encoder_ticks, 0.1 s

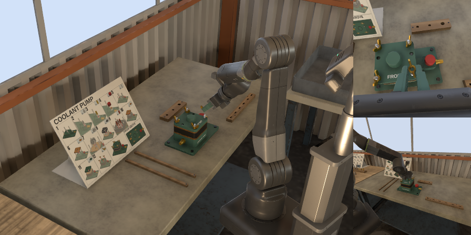R joints 19 17 102 42 33 -65, 512 -118 159, 62 18 -77, 27 -96 0, 15. Torso joints 444. Base. Camera -618 1030 1169, 63 -55 -55, -65 -76 1
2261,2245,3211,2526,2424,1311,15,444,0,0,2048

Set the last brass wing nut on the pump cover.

2263,2246,3217,2535,2418,1298,0,444,0,0,2048
